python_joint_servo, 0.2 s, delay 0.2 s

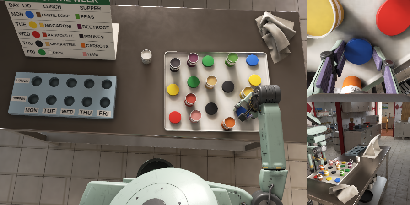R joints 106 101 -81 109 -77 95 -134, 522 -359 23, 0 0 -100, -67 -74 0, 52. Torso joints 618. Base. Camera 236 6 1129, 27 2 -96, 6 -100 -1
arm.servo_j([1.851, 1.761, -1.412, 1.895, -1.341, 1.658, -2.341])
arm.gripper.move(0.052)
torso.move(0.618)
base.move(0.000, 0.000, 0.000)

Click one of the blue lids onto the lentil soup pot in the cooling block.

arm.servo_j([1.851, 1.783, -1.380, 1.879, -1.312, 1.683, -2.347])
arm.gripper.move(0.040)
